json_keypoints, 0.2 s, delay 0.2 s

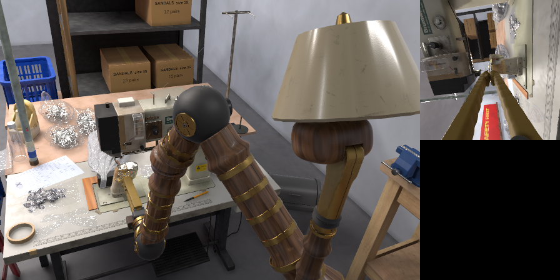R 374 858 156, 71 71 0, 0 0 -100, 2. Camera -536 227 1061, 80 27 -53, 36 -93 7
{"arm": {"points": [288.7, 773.4, 155.9, 373.6, 858.1, 166.7, 373.7, 858.1, 145.1]}}

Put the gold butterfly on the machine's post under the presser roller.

{"arm": {"points": [321.6, 802.3, 156.4, 406.5, 887.1, 166.4, 406.6, 887.0, 146.4]}}
